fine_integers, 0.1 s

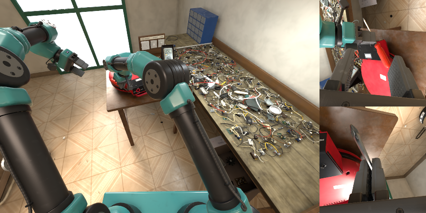R 701 235 205, 12 35 -93, -67 72 18, 3. L 650 393 350, -6 -74 -67, 6 66 -75, 52. Camera 48 -1 739, 66 -1 -75, -1 -100 0
70098,23496,20478,-10126,26854,4262,350,65041,39330,34985,-1265,-28416,12730,5195

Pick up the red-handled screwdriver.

69687,19514,21893,-12597,25109,6885,0,66003,36227,35285,-1265,-28424,12730,5194
